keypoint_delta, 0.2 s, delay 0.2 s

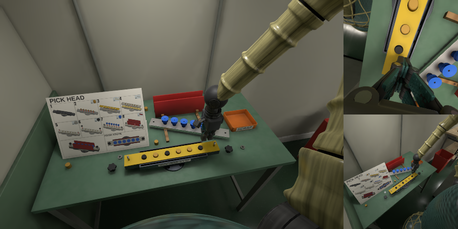R 160 605 478, 0 100 0, -21 0 98, 0. Base. Head -22 44. Camera 1576, 0 70 72, 100 0 0

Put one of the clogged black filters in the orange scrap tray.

R480508484507501467493501533 B500500500
